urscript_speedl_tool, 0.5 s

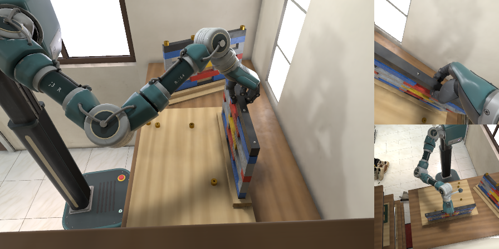R 157 464 587, -2 100 1, 100 2 1, 17, tips 15 29 124, 24 61 125, 7 61 125, -10 43 56, -22 42 51. Base. Camera 743, -1 70 72, 100 2 0

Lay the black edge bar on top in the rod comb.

speedl(in_tool([0.000, 0.000, 0.011, 0.00, 0.00, 0.00]), a=5)
rq_move(192)
set_thumb([-0.003, -0.040, 0.009])
set_index([0.003, 0.023, 0.006])
set_middle([0.002, 0.020, 0.008])
set_ring([0.000, 0.000, 0.000])
set_little([0.000, 0.000, 0.000])
set_base([0.000, 0.000, 0.000])
